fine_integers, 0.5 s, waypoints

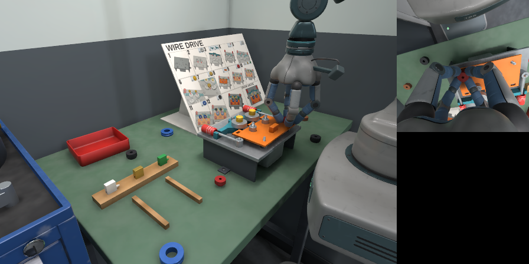R 281 -78 109, 0 -1 -100, 93 37 0, 18, tips 0 -19 156, 19 0 157, 0 18 157, -18 0 157. Base. Camera 133 524 364, 52 -72 -45, -82 -58 -1
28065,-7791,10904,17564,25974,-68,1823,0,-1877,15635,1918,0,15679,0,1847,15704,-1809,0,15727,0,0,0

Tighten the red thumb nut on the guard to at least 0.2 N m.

28041,-7705,11001,29117,11863,24,331,0,854,13909,-2054,0,12786,0,-2003,12700,2250,0,12595,-3,2,1
